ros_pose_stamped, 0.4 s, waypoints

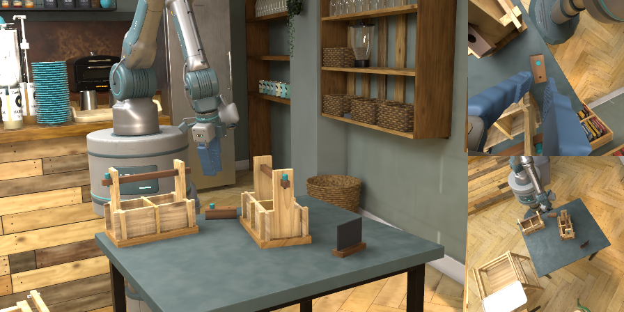R 346 255 149, -22 10 -97, -87 43 24, 26. Base. Camera 1869 233 481, -98 5 -19, 6 100 -3
pose: {position: {x: 0.3463, y: 0.2547, z: 0.1495}, orientation: {x: 0.523, y: -0.843, z: -0.103, w: 0.067}}
gripper: {position: 0.0256}
base: {forward: 0.0000, left: 0.0000, turn_left: 0.000}

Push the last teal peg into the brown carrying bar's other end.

pose: {position: {x: 0.3376, y: 0.2597, z: 0.0956}, orientation: {x: 0.551, y: -0.825, z: -0.108, w: 0.072}}
